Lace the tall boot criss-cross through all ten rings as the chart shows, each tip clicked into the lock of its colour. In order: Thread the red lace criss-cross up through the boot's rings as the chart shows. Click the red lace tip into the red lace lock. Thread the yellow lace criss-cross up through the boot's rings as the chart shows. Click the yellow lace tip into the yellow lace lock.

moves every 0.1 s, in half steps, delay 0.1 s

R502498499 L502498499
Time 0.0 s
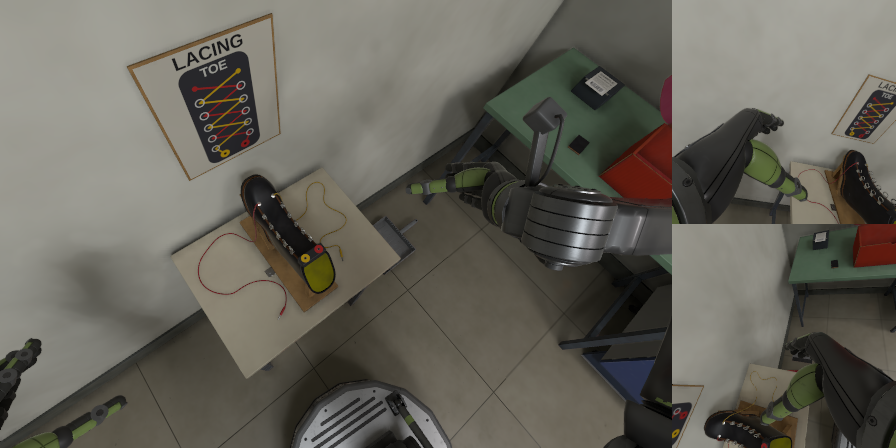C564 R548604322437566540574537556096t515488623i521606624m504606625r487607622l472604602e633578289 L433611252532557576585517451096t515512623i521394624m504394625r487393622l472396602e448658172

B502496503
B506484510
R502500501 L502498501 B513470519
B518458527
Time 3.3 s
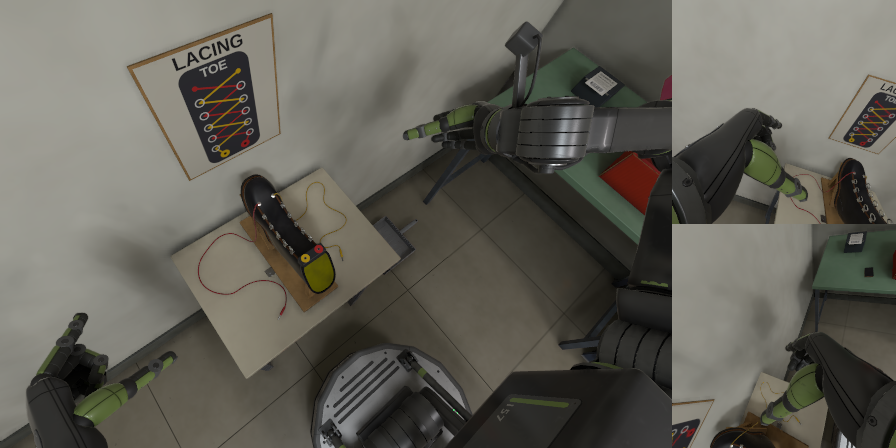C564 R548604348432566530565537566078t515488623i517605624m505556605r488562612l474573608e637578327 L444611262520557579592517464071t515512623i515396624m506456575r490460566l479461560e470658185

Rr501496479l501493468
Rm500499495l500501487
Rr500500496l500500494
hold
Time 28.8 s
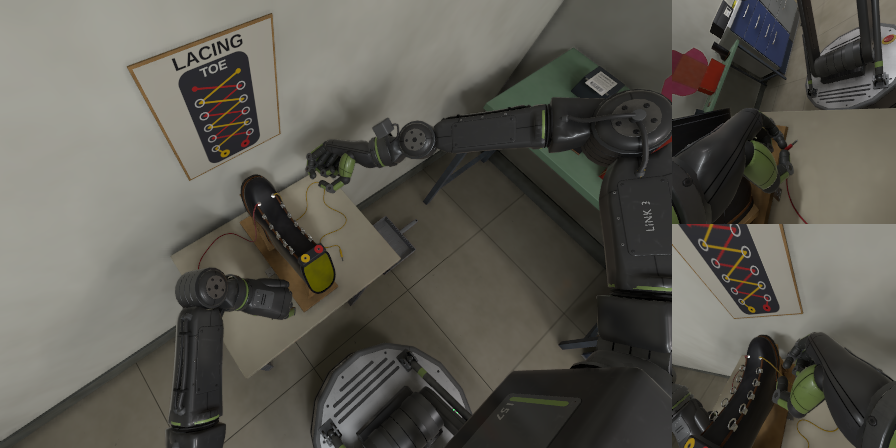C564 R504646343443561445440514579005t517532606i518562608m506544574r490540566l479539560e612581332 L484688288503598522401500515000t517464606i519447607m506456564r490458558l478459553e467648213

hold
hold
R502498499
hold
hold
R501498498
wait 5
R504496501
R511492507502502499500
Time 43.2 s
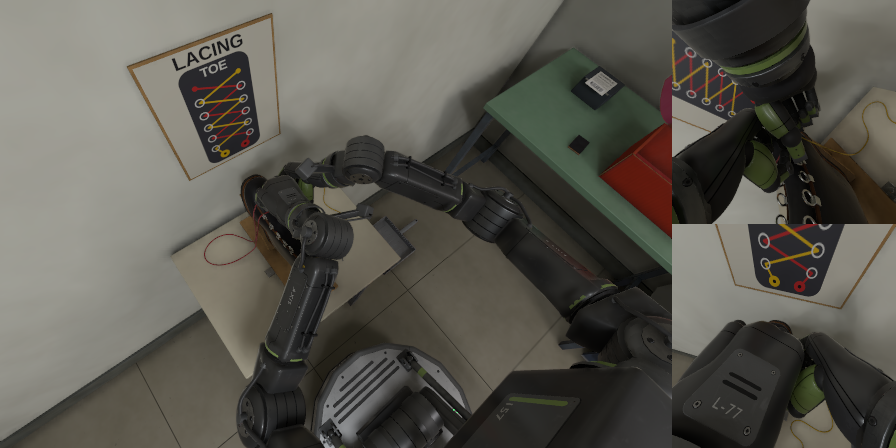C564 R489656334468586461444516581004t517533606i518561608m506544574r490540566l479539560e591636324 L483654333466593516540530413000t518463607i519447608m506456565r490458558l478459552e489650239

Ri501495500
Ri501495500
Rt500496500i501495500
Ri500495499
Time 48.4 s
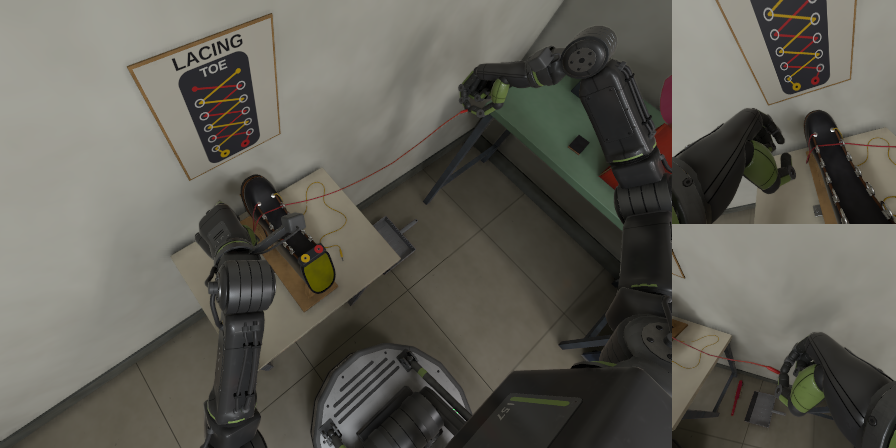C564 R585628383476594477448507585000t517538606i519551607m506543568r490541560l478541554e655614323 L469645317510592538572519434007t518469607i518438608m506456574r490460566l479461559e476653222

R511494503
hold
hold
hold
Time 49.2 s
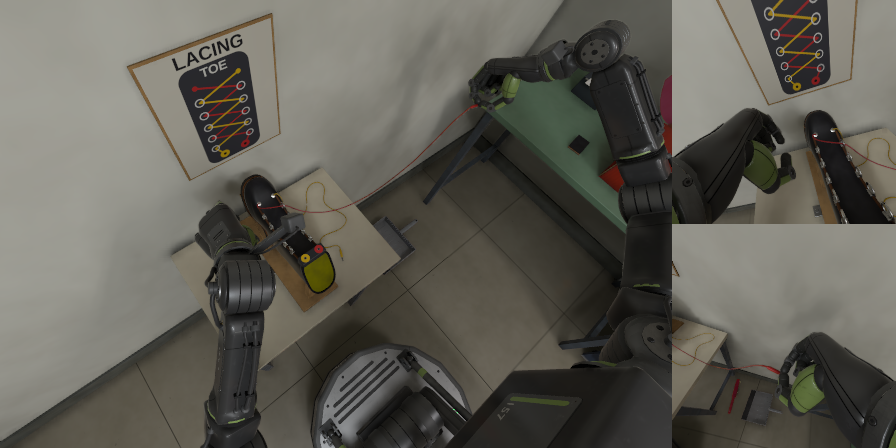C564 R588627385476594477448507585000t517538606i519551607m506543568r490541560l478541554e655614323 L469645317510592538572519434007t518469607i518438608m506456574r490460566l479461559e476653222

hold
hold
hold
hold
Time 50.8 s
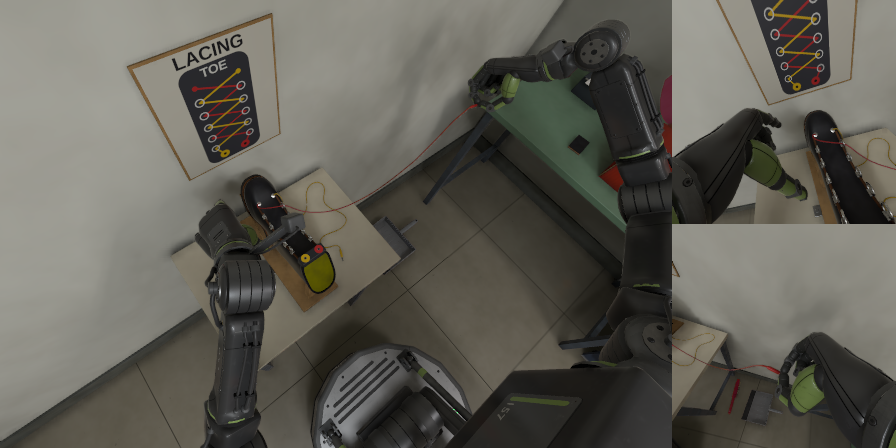C564 R588627385476594477448507585000t517538606i519551607m506543568r490541560l478541554e655614323 L469645317510592538572519434071t515512623i515395623m506456574r490460566l479461559e476653222

R473504487501498498500 Lt500484501i500517501
R454510478501494496500 Lt500487500i500512500
R433516472500492494500 Lt500489500i500512500
R414522465502490491500 Lt500486500i500513500
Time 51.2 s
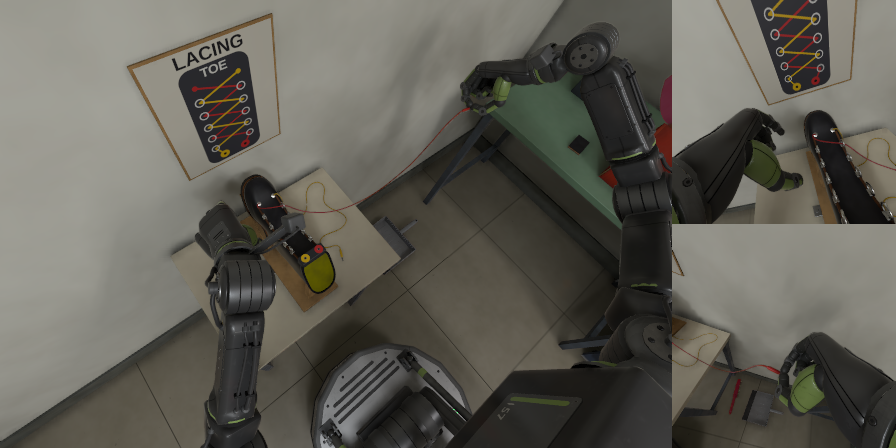C564 R583628383478595477447508584000t517538606i519551607m506543568r490541560l478541554e653615324 L469645317510592538572519434044t515494624i515413625m506456574r490460566l479461559e476653222

R402524459502488491500 Lt500487500i500512500
R399524457502488491500 Lt500490500i500512500
R399524457502488491500 Lt500491500i500512500
R399524457503486491500e427508520 Lt500491500i500511500
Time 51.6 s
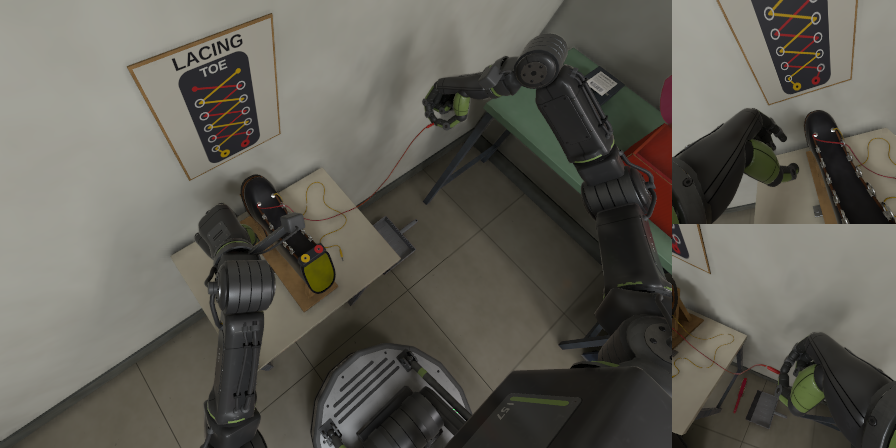C564 R563634375486596476440511580000t517538606i519551607m506543568r490541560l478541554e641619329 L469645317510592538572519434022t515479625i515428625m506456574r490460566l479461559e476653222

R400526459503486489500e424506517 Lt500490500i500506500
R400526459502488491500 Lt500498499i500504499
R399526457502488491500 Lt500494498i501508498m500500497r500499498l500500498
R401524457502490491500 Lt500499500i500502500m499500500r500500501l500500501
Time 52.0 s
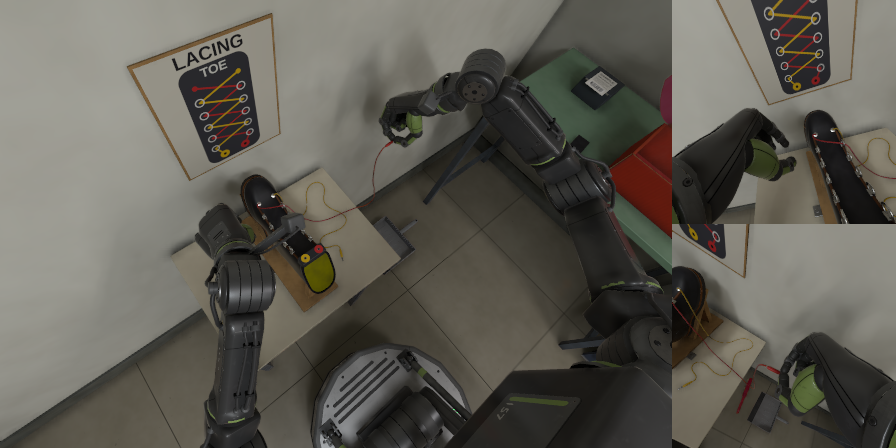C564 R541640367496597477434515573000t517538606i519551607m506543568r490541560l478541554e624621333 L469645317510592538572519434007t515470624i515438625m506456574r490460566l479461559e476653222

R401522455502490491500 Lt500494499i500504499m500500499r500500499l500500499
R401520448502490493500 Lt501494499i501504499m500500497r500500497l501500497
R406516445503494495500 L501500496t500500501i500497501m500500501r500500501l500500501
R411510439501496498500 L501502496i499495501r500500502l500500502
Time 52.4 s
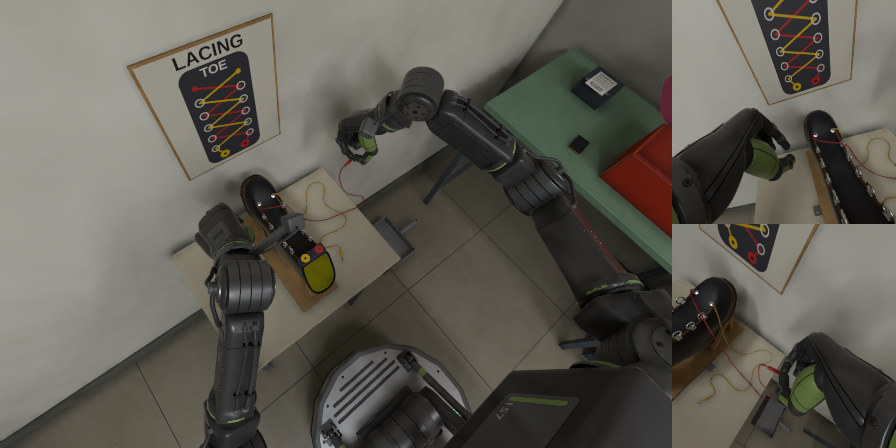C564 R520646357504597477429519568000t517538606i519551607m506543568r490541560l478541554e604622332 L469645317510592538572519434000t515465623i516444624m506456572r490460564l479461558e476653222

R413506434e428496482 L499506498m500500502r500500502l500500502
R415504432e429492480 L500510500m500500501r500500501
R417506433 L501514498
R423506438 L501516498
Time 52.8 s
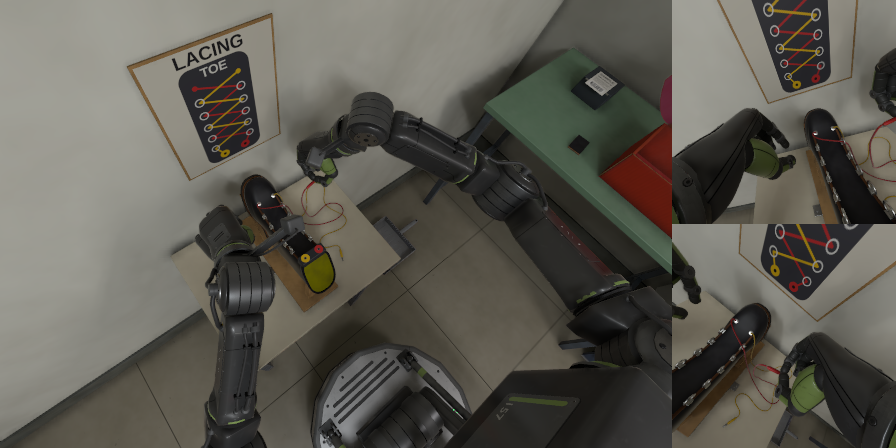C564 R501648343506597478428520567000t517538606i519551607m506543568r490541560l478541554e588621329 L469646317510592538572519434005t515468625i516440625m506456574r490460566l479461559e476654221

R428502442 L501514498
R434504447 L501512498
R441506451 L502508499502500499500
R452506460 L502504499
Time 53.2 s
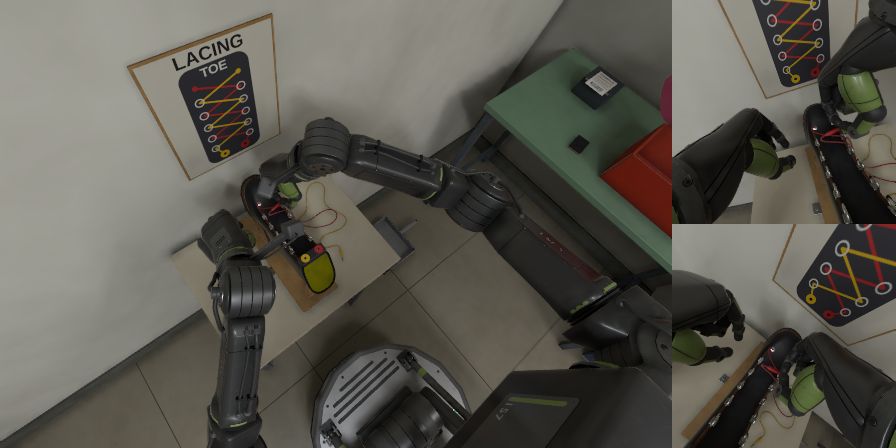C564 R485649331506597478428520567000t517538606i519551607m506543568r490541560l478541554e573620322 L469650317510592538572519434005t515468625i516439625m506456574r490460566l479461559e477656220

R463506467 L502502499
R477506478
R490504486
R498502494
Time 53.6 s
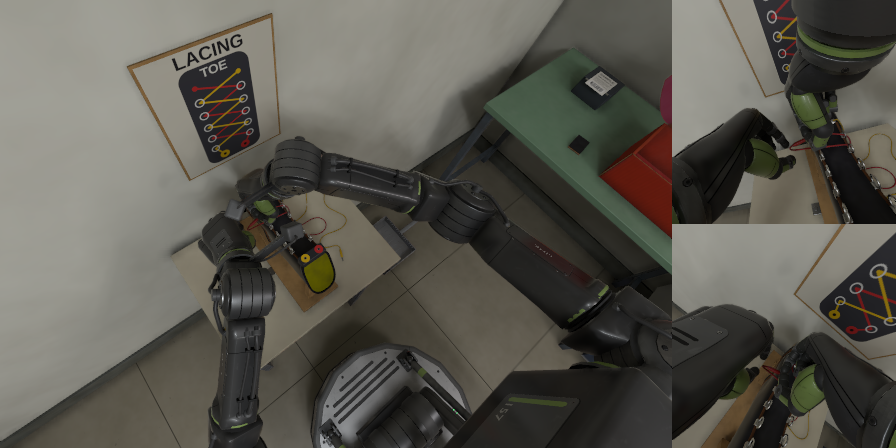C564 R476651323506597478428519567000t517538606i519551607m506543568r490541560l478541554e565620316 L469651317511592539573520434005t515468625i516439625m506456574r490460566l479461559e477656219

hold
hold
hold
hold
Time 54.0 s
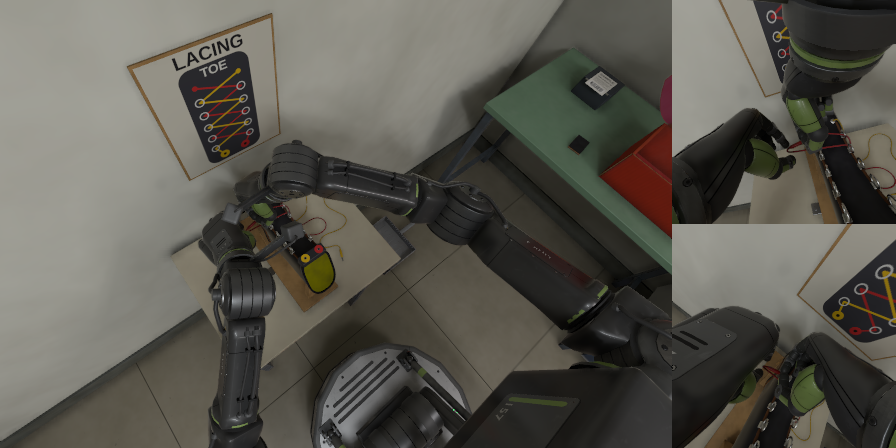C564 R475652323506597478428519567000t517538606i519551607m506543568r490541560l478541554e565620316 L469651317511592539573520434005t515468625i516439625m506456574r490460566l479461559e477656219

hold
R504496501 L504498499
hold
hold
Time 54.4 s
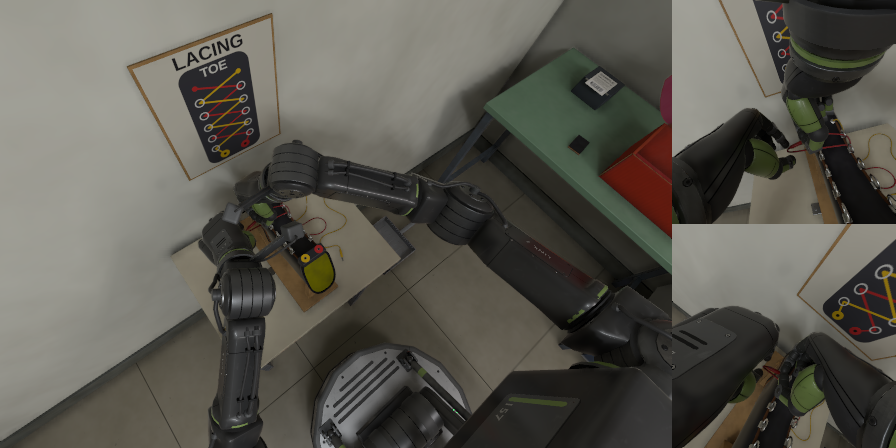C564 R475652323506597478428519567000t517538606i519551607m506543568r490541560l478541554e565620316 L469651317511592539573520434005t515468625i516439625m506456574r490460566l479461559e477656219

hold
hold
L502496501505500496500
L504492501510502491500
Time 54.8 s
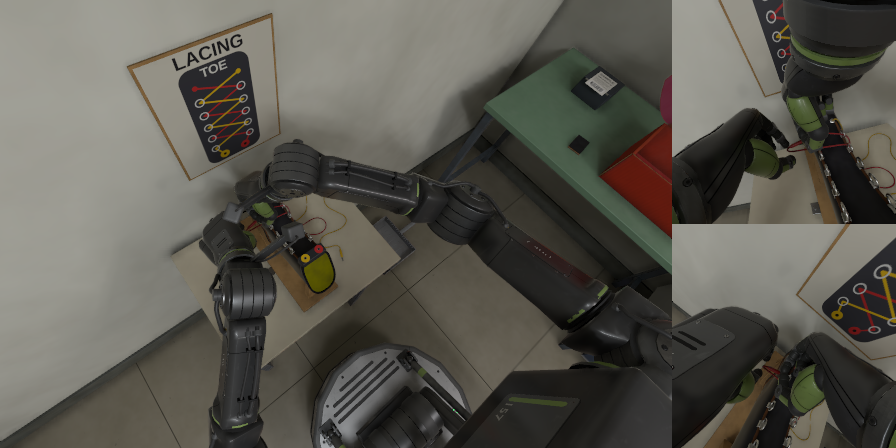C564 R476652323506597478428519567000t517538606i519551607m506543568r490541560l478541554e565620316 L469651317511592539572520434005t515468625i516439625m506456574r490460566l479461559e477656219

R502498499 L507488502518504484500
L507486502523504479500
L507490502520502482500
L506492500515502487500
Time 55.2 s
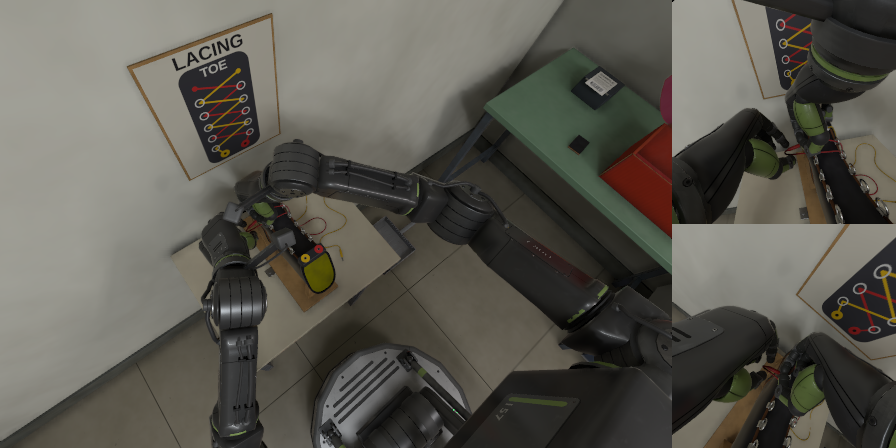C564 R476652323506597478428519567000t517538606i519551607m506543568r490541560l478541554e565620316 L471649318522585549573519435005t515468625i516439625m506456574r490460566l479461559e479659216

L504494501508502493500
L502496499
hold
hold
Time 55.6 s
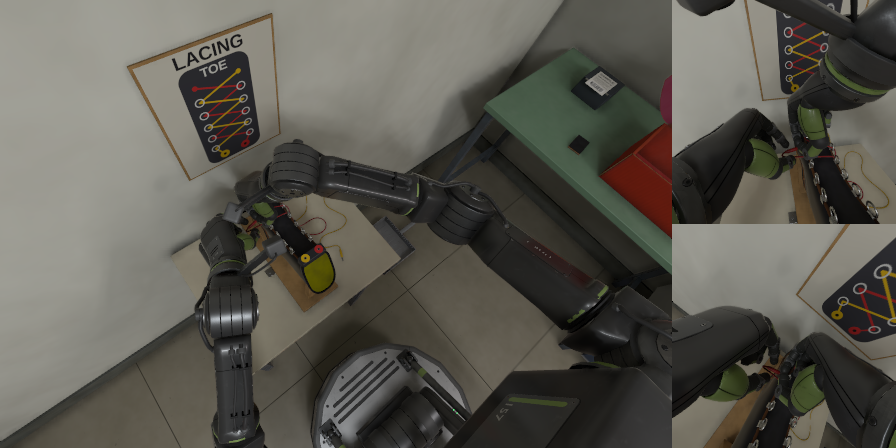C564 R476652323506597478428519567000t517538606i519551607m506543568r490541560l478541554e565620316 L471648318527580554574519435005t515468625i516439625m506456574r490460566l479461559e480661215

L502498499
L502500499
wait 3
Lt500493499i500504500
hold
Lt500494500
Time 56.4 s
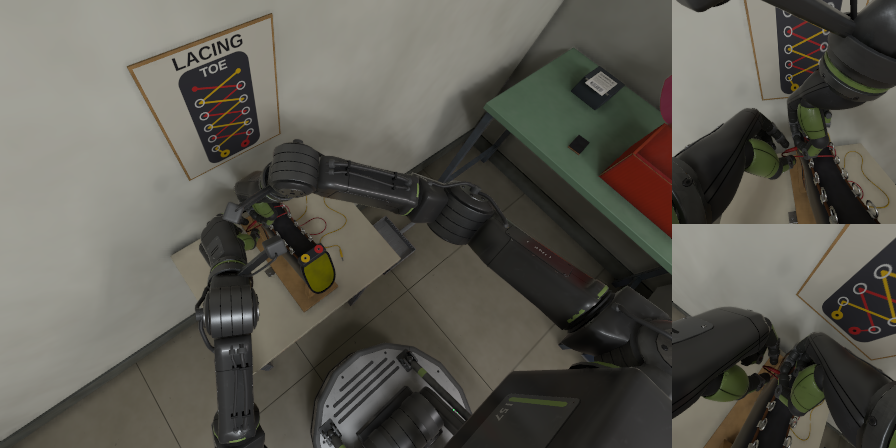C564 R476652323506597478428519567000t517538606i519551607m506543568r490541560l478541554e565620316 L471648318527580554574519435003t515467625i516440625m506456574r490460566l479461559e480661215

Lt500496500i501504500
Lt500502500i501504500
Lt500498499i500502499
Li500501499m500500498r500500498l500500499
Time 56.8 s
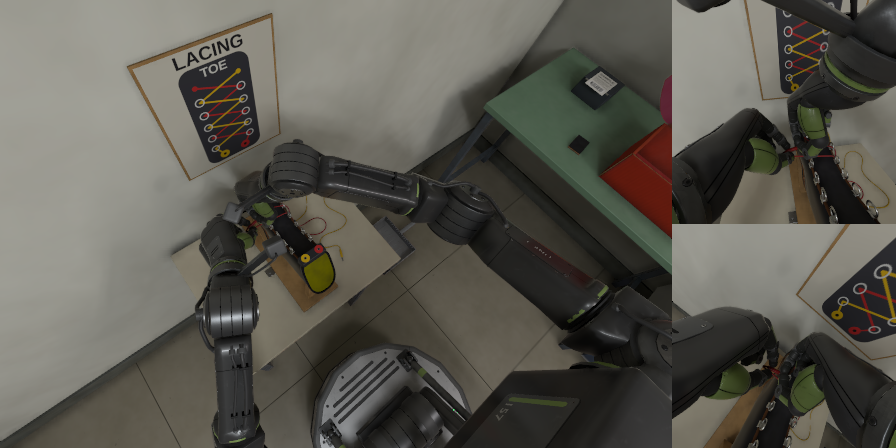C564 R476652323506597478428519567000t517538606i519551607m506543568r490541560l478541554e565620316 L471648318527580554574519435000t515462625i516443626m506456574r490460566l479461559e480661215

Lt500495499i500501499
Lm500500498l500500498
Lm500500498r500499499
hold
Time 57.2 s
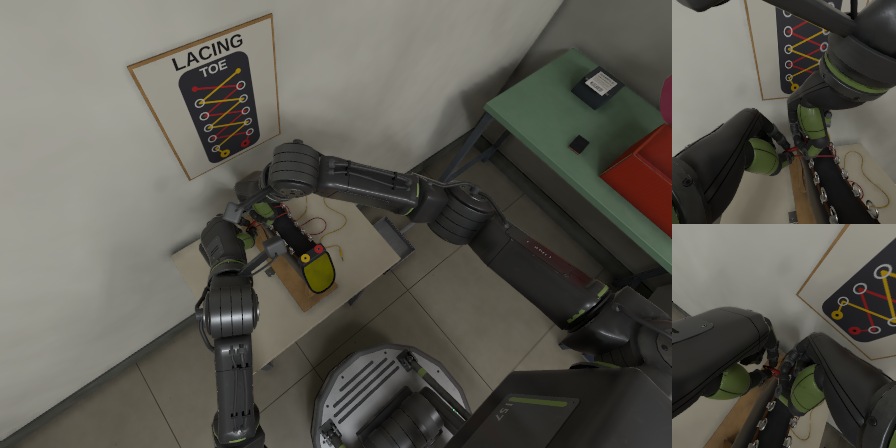C564 R476652323506597478428519567000t517538606i519551607m506543568r490541560l478541554e565620316 L471648318527580554574519435000t515461624i516443625m506456573r490460565l478461558e480661215

Rt500501500i500499499 Lt501495499i501505499m500500498r500499498
Rt499500500i500499500 Lm500500498r500500498l501499498
Rt500498500i500502500 Lm500500497r500500497
Rt500495500i499504500 Lt500495498
Rt501493501i499510500m500500502r500500502l500500501 Lm500500498l500500499
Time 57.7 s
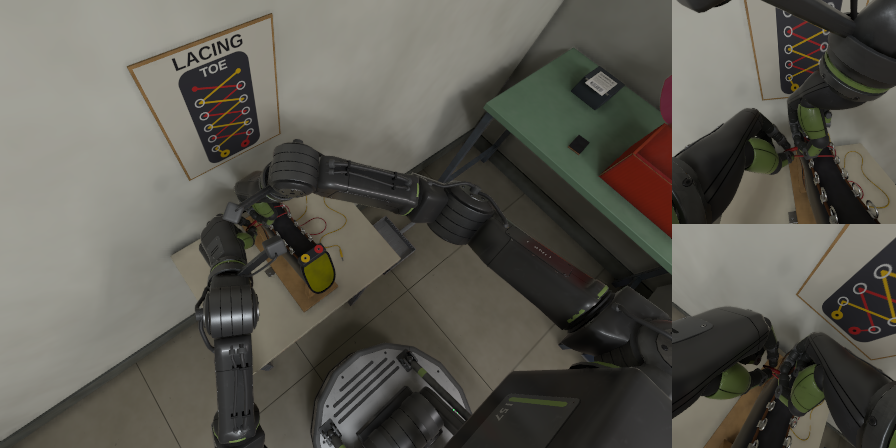C564 R476652323506597478428519567000t517538606i519551608m506543568r490541560l478541554e565620316 L471648318527580554574519435000t515461625i516444626m506456570r490459562l479460556e480661215

Rt500496500l500500502
Rm500500502
Rm500500502r500500502l500500502
Rm500500502r500500502
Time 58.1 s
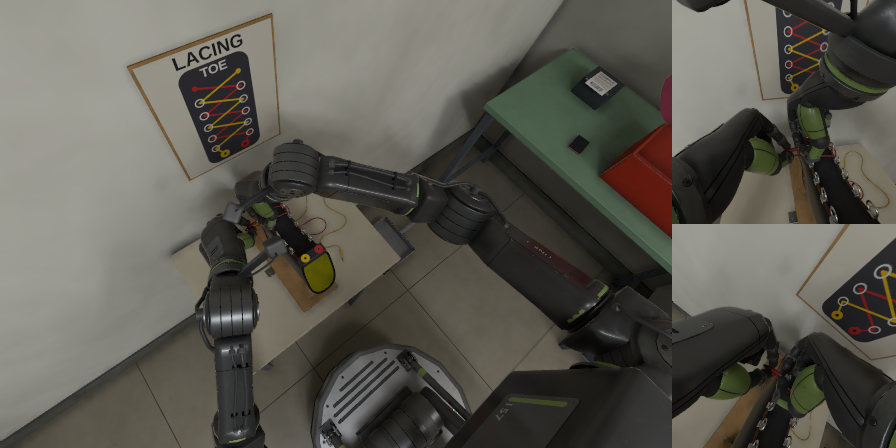C564 R476652323506597478428519567005t517532606i518561608m506543570r490541562l478541556e565620316 L471648318527580554574519435000t515461624i516444626m506456568r490459561l479460555e480661215

Rm500500502l500500502
R504498501m500500502r500500502
R505498503t500500501m500500502
R511498507m500500502l501499501 L502500499502500499500
R516498512502502499500r500499501 L500502500505502496500
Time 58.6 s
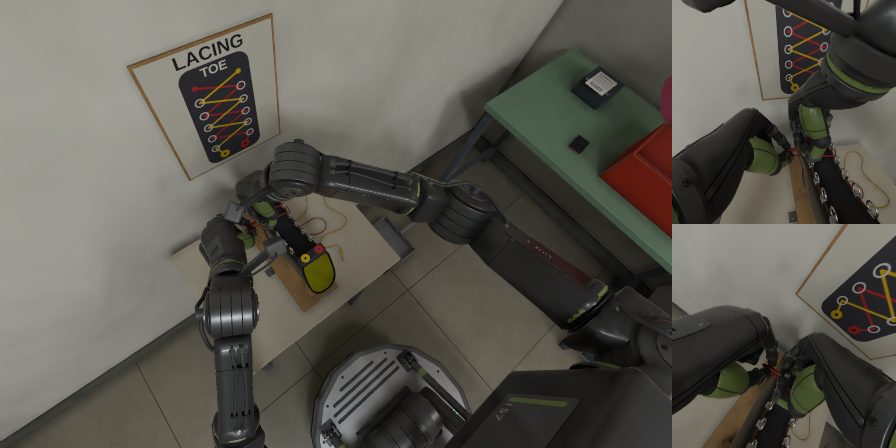C564 R476652323506597478428519567005t517532606i518561608m506543573r490541565l478541558e566620316 L471648318527579554574519435000t515461624i516444626m506456568r490459561l479460555e480661215

R522498512508506498500 L500508500510504493500t502495499m500500499r499499499l500499499
R525498507513508496500r500499501l500499501 L499514498518508490500
R527500500519512494500 L499520498523510487500
R527504494525516492500 L499526498528512483500e511524455
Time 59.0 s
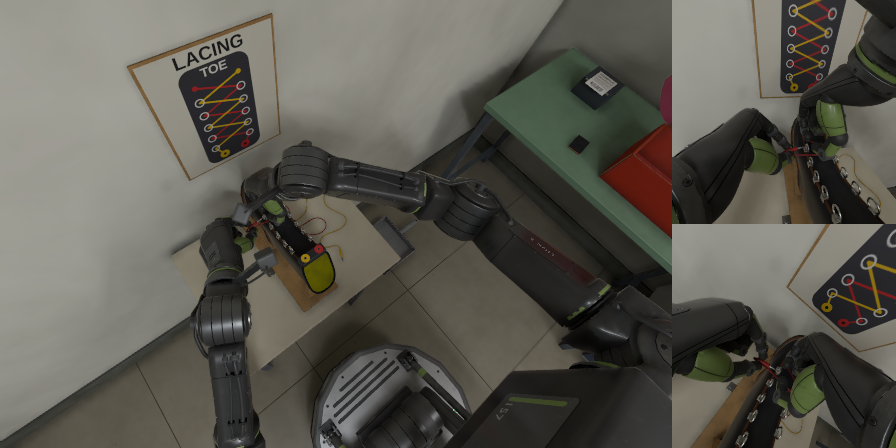C564 R481652326507599485432516572005t517532607i518562608m506543574r490540566l478539559e568621318 L471651318534572560572521434000t516461624i516444626m506456567r490458560l478459554e482664211

R522504491527516494500e501494502 L501526498529510485500
R519504492525516492500 L505522494526508488500
R515502493519512494500 L510516493520506492500
R511500495511508497500 L514510490516502497500
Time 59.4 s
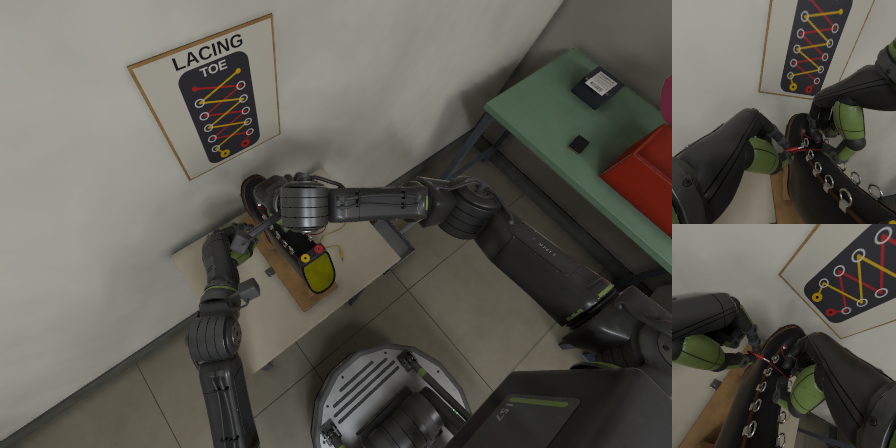C564 R485653325511599502441505581005t517532607i518561608m506543574r490540566l478539560e569620319 L472656318546555570569527433000t516461624i516444626m506456567r490458560l478459554e485669202

R507498496506504498500 L514506492511498501500
L513502494
L510500497502500501500
hold
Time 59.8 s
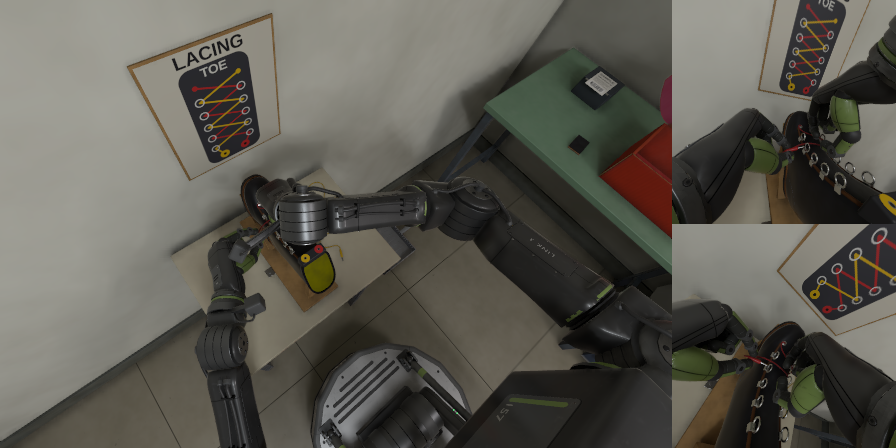C564 R486653325512599506444502583005t517532607i518561608m506543574r490540566l478539560e568620319 L474657317546551573570531435000t516461624i516444626m506456567r490458560l478459554e488671198

hold
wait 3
R499500498 L504494501
R499504498 L507492502499498502500
R497508497502498501500 L512490507497498503500
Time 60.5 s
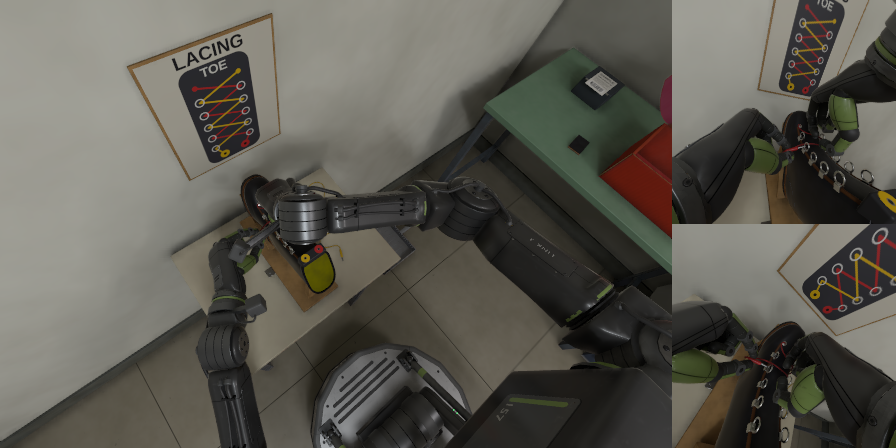C564 R486653325512599506444502582005t517532607i518561608m506543574r490540566l478539560e568620318 L475657317546550573569532435000t516461624i516444626m506456567r490458560l478459554e488672198

R494508495505498503500 L517490509497500503500
R496506495503498503500 L520488511
R499504496 L517490509
L512492507
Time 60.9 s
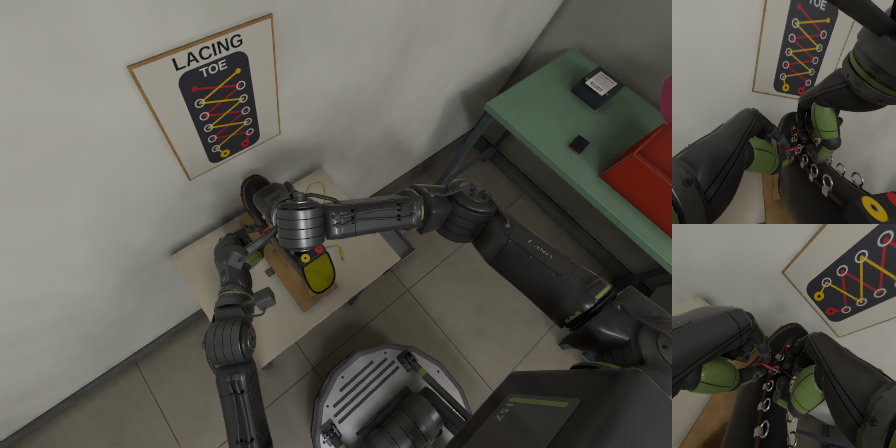C564 R484655324511599508442500582005t517532607i518561608m506543574r490540566l478539560e568621318 L478655319544552573569532435000t516461624i516444626m506456567r490458560l478459554e490672201

L507494504
hold
hold
hold
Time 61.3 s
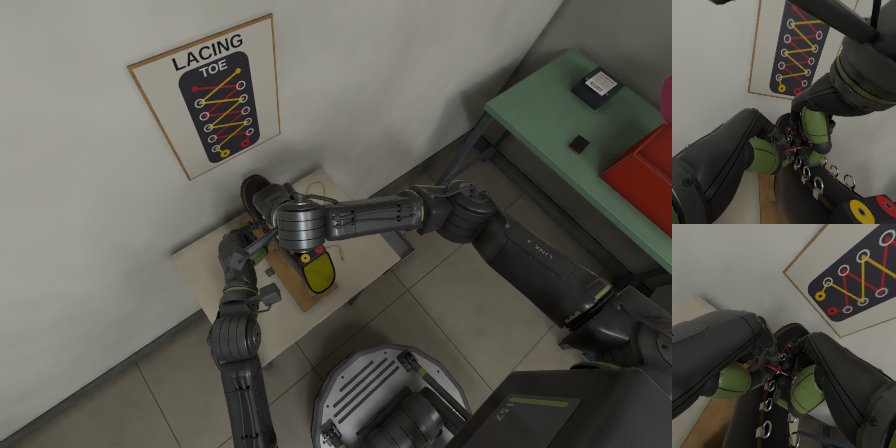C564 R484656324510599508442500582005t517532607i518561608m506543574r490540566l478539560e568622318 L479655320544552573569532435000t516461624i516444626m506456567r490458560l478459554e491672202

hold
Rt500505500i500495500
hold
Ri500495500
Ri500495500
Ri500495500
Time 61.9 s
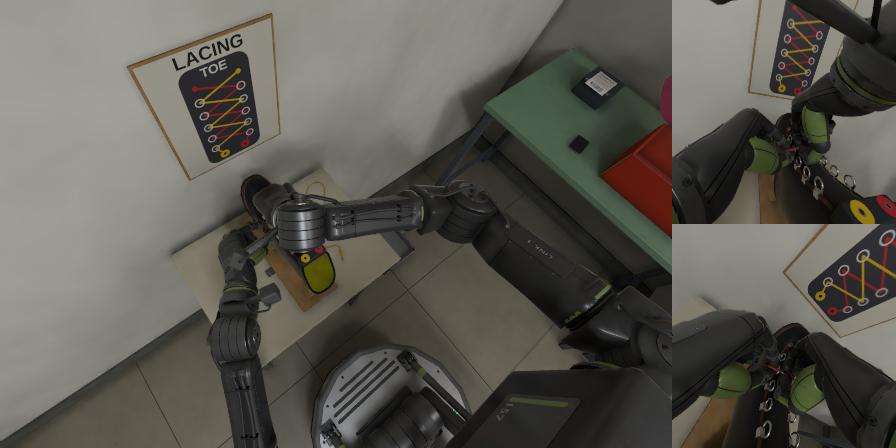C564 R484656324510599508442500582000t517537607i518557608m507543574r490540566l478539560e568622318 L479655320544552573569532435000t516461624i516444626m506456567r490458560l478459554e491672202

Rt500501500i501495500
Rt500502500
Rt500504500i500499500
Rt500502499
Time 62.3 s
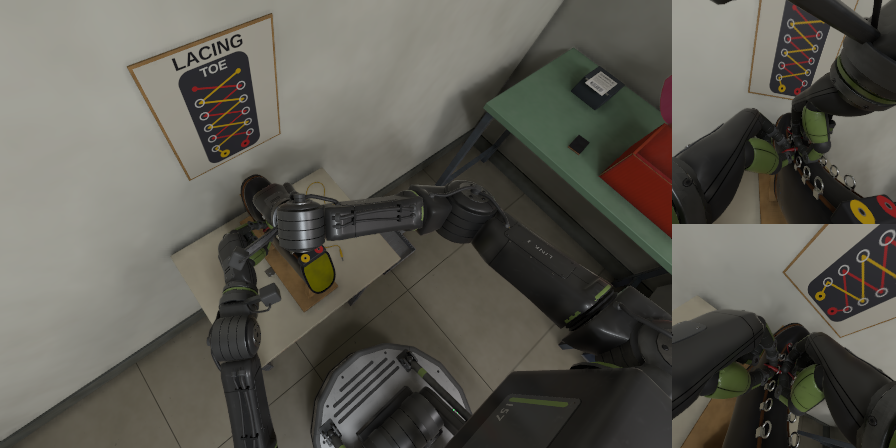C564 R484656324510599508442500582000t517538607i519552608m507543574r490540566l478539560e568622318 L479655320544552573569532435000t516461624i516444626m506456567r490458560l478459554e491672202

R502498499i500497498
Rt501502497i501494496m500500497r500500497l501500497
Ri501495497
Rt501502499i501496498m500500497r500500497
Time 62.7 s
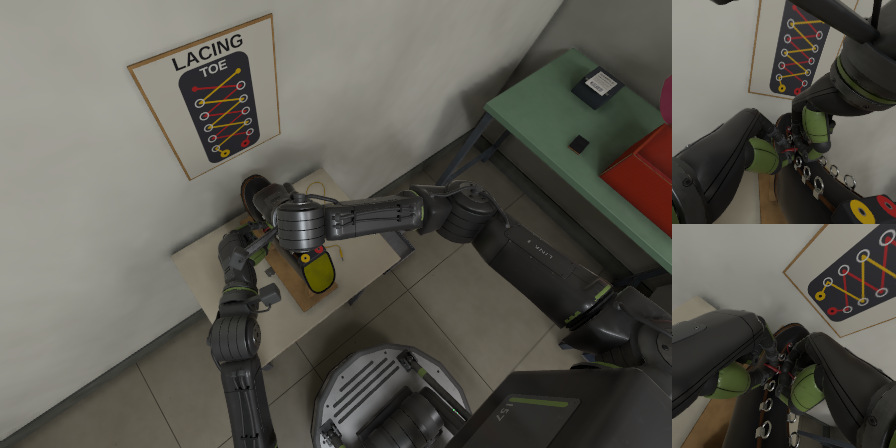C564 R484656324510599508442500582000t517539606i519552608m507543573r490540565l478539559e568622318 L479655320544552573569532435000t516461624i516444626m506456567r490458560l478459554e491672202

Rt500502499m500500497r500500497l500501498
Rm500500497r500501498
Lt501496499
Rr500501499 Lt500499500i500502500
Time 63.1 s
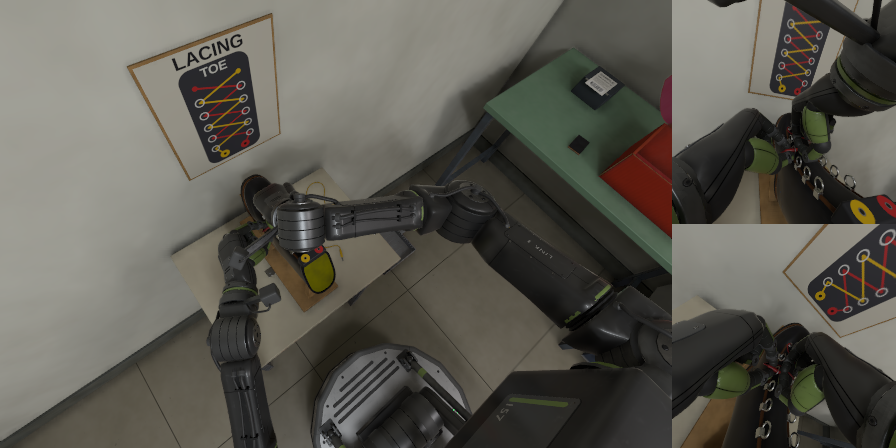C564 R484656324510599508442500582000t518538606i519552608m507543569r490540561l479540556e568622318 L479655320544552573569532435000t515461624i516444626m506456567r490458560l478459554e491672202

Lt500501500i500499500
Lt500503500i500497500
Lt500505500i499495500
Lt500506500i499494500m500500502r500500502l500500502
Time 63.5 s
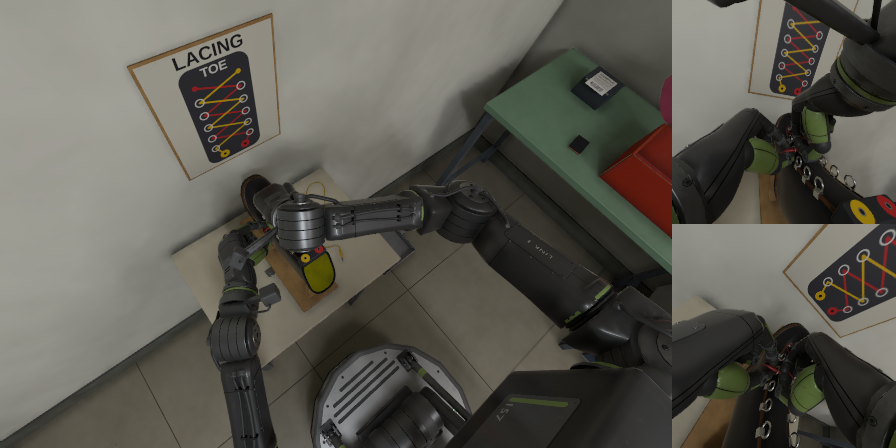C564 R484656324510599508442500582000t518538606i519551608m507543568r490541561l479540555e568622318 L479655320544552573569532435000t515463625i516443626m506456567r490458560l478459554e491672202

Li499497500m500500505
Lt500505500m500500505r500500503
Lm500501504l500500502
Lt500504500m500500502r500500502
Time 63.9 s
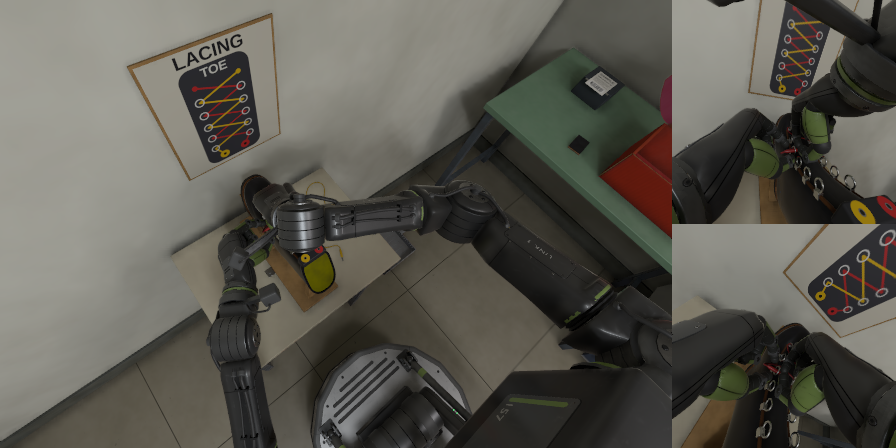C564 R484656324510599508442500582000t517538606i519551608m507543568r490541561l479540555e568622318 L479654320544552573569532435004t515466624i516438626m506456571r490458562l478459556e491672202

Lm500500502r500500502
hold
Ll501501501
R502498501 Lt500503501r500501501
R505496503
R510494505502500499500 Lt499504501r500501501l500501501
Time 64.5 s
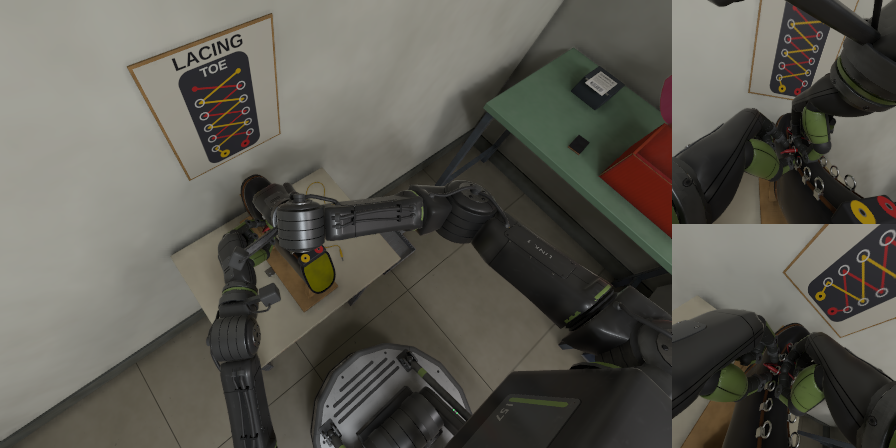C564 R484656324510599508442500582000t517538606i519551608m507543568r490541561l479540555e568622318 L479654320544552573569532435005t515467624i515438626m506456574r490459565l478460558e491672202

R512492507501498498500
R513490509499496498500 L502496499
R515488508498496501500 L502492499l501500501
R519488507493494506500 L499484498
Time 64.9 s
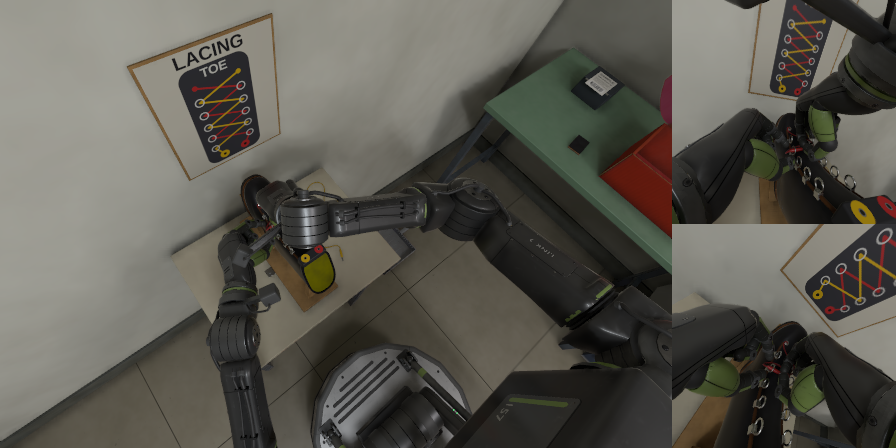C564 R486655325512599508441500581000t517538606i519551608m507543568r490541561l479540555e569621319 L479654320544552573569532435006t515468624i515438626m506456574r490460566l478461559e491672202

R518488503486494510500 L499476496
R516490499480496518500 L499474496494500500500t501500501
R516490497478498525500m500501499l500500499 L499476498489502497500t501498500
R514492498478500525500t500503499 L502480499482504495500t501497500
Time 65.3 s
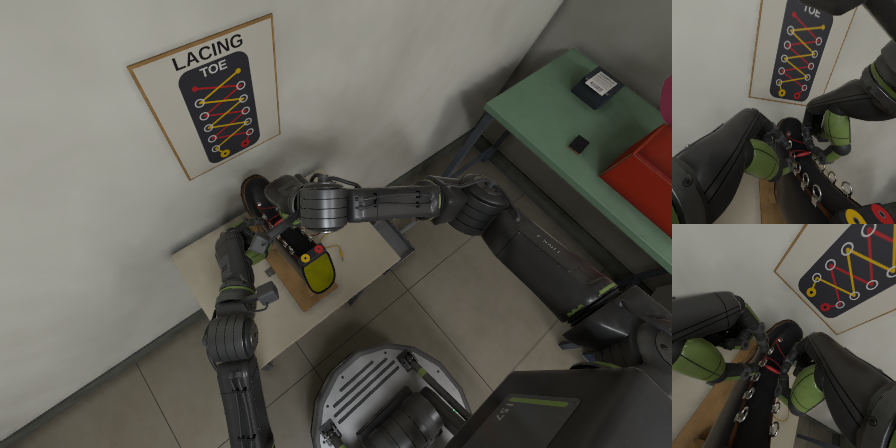C564 R489653326503600500438502579000t517538606i519551608m507543568r490541561l479540555e576623323 L478651319545554572569530434009t514471625i515438626m506456574r490460566l479461560e489671204

R512492498481500520500 L504484501473506494500
R508494498486500515500 L505488503467508493500
R506496498492500509500i500497497r499500499 L507490504464508492500
R504498499497500503500 L507492504464508490500
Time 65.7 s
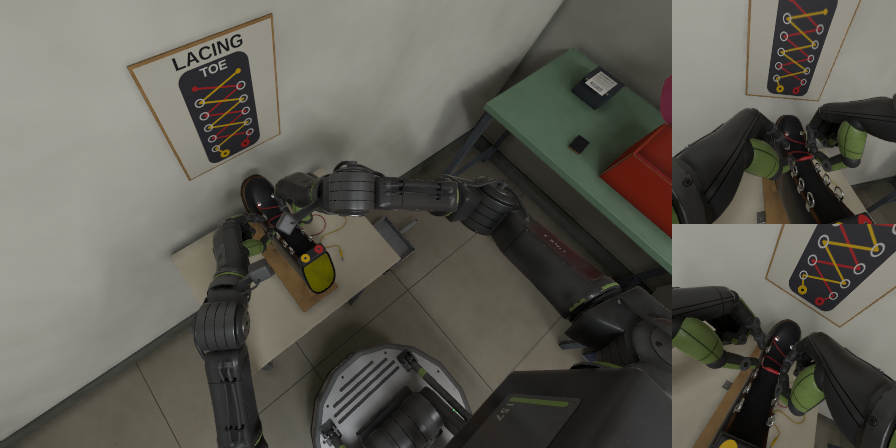C564 R491652325488598486438503578000t517538606i519551608m507544567r490541560l478540555e584628325 L479648319550563559567514428006t515468625i515438626m506456574r490460566l479461560e483665210

Rm500500499l500501499 L508492506464508490500
Ri501496498r500501499 L508492506464508492500
L508492506464508492500
Ri501497498l501500500 L508494506466508491500
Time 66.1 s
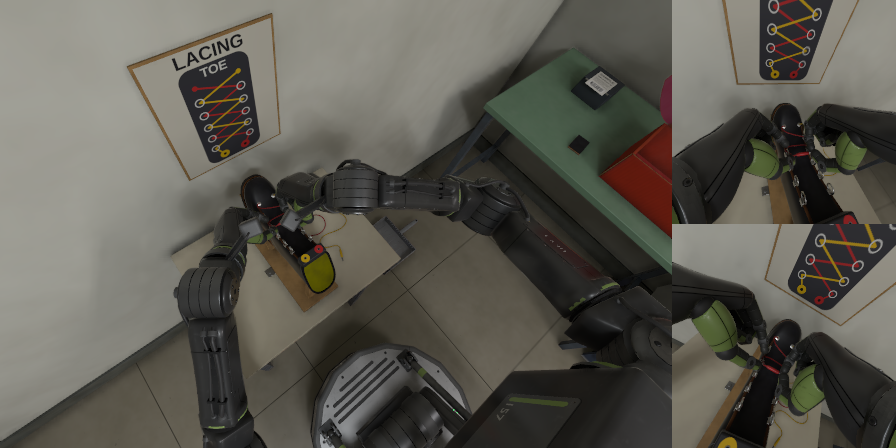C564 R491652325487598485438504578000t517538606i519551608m507544567r490541559l478541554e585629325 L481647320558573537563489424006t515468625i515438626m506456574r490460566l479461560e477655221

Rm500500501r500500501 L507494504469506493500
L507494502473506494500
Rl500500501 L505494503480504496500e491464526
L504496501489502497500
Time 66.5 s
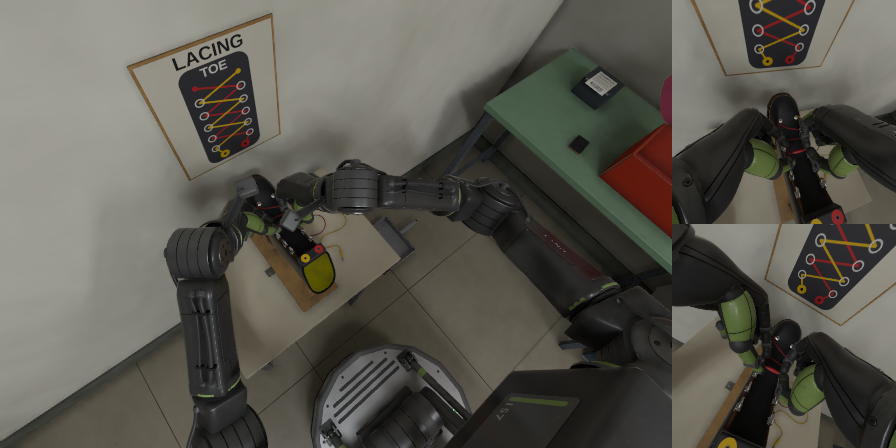C564 R491652325487598485438504578000t517538607i520551608m507544567r490542560l479541554e585629325 L482647320564575517558467426006t515468625i515438626m506456574r490460566l479461560e475645230

hold
hold
hold
hold
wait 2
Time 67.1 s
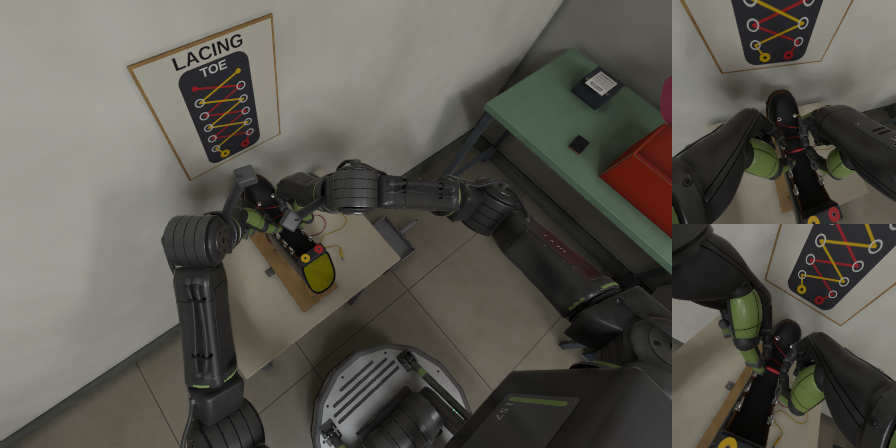C564 R491652325487598485438504578000t517538607i520551608m507544567r490542560l478541555e585629325 L482646320565575512557463427006t515468625i515438626m506456574r490460566l479461560e474643232

R499498498
hold
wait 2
L504500501503500497500
L507504502506500492500
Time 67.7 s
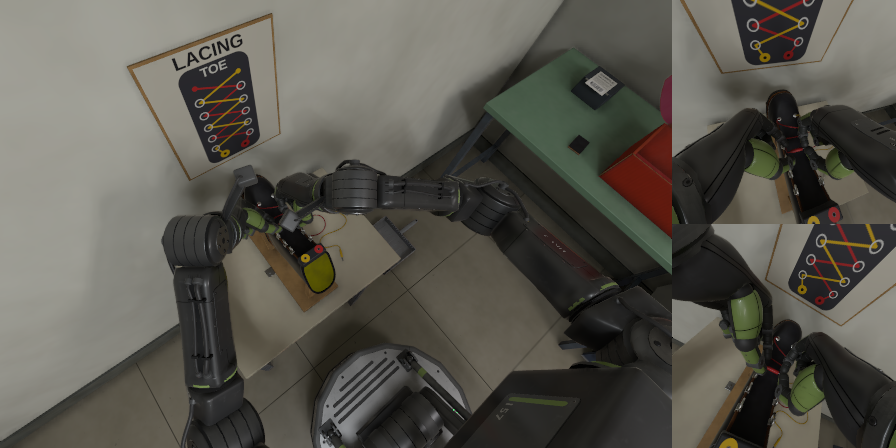C564 R491652325487598485438504578000t517538607i520551608m507544567r490542560l478541555e585629325 L483646320565575513557463427006t515468625i515438626m506456574r490460566l479461560e474643232

L509510503511500486500
L509514503512500486500
L509510502509500489500
L507504502507498494500
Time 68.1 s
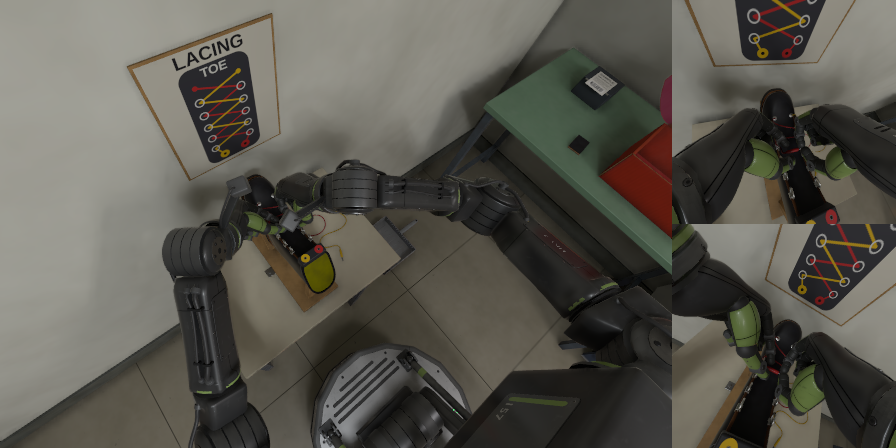C564 R491652325487598485438504578000t517538607i520551608m507544567r490542560l478541555e585629325 L484649321571568517554463424006t515468625i515438626m506456574r490460566l479461560e476647230

L504502501503498497500
hold
hold
Lt500494500i501506500
hold
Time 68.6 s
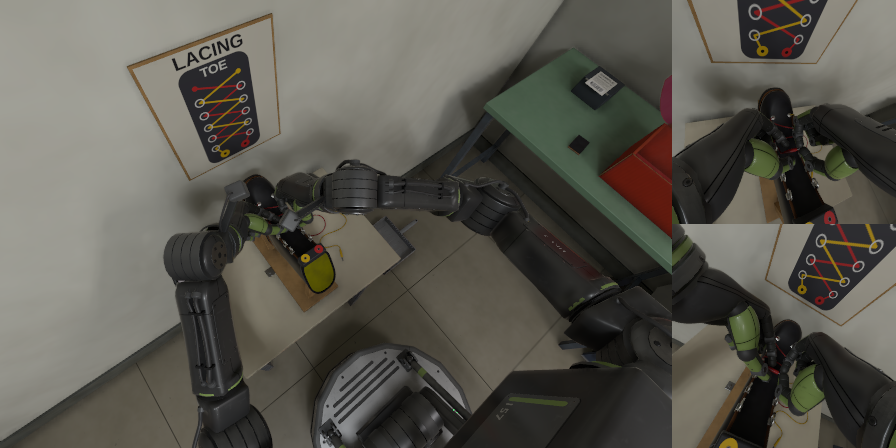C564 R491652325487598485438504578000t517538607i520551608m507544567r490542560l478541555e585629325 L485649321573566519554463424006t515468625i515438626m506456574r490460566l479461560e477649229

Lt500494500i501506500
Lt500494500i500506500
Lt500498499
Lt500497499i500503499m500500499r500500499l500500499
